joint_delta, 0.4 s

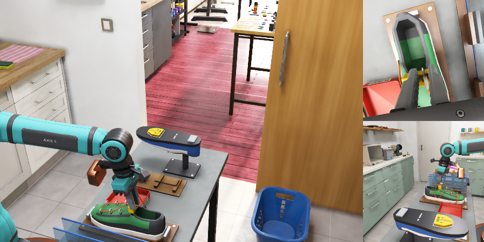R joints -23 -13 110 -2 73 -165, 523 190 992, 18 4 -98, 16 -99 -1, 16. Camera 1139 -560 1851, -44 75 -50, 86 50 0

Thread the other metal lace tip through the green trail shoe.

R501509489513568488500
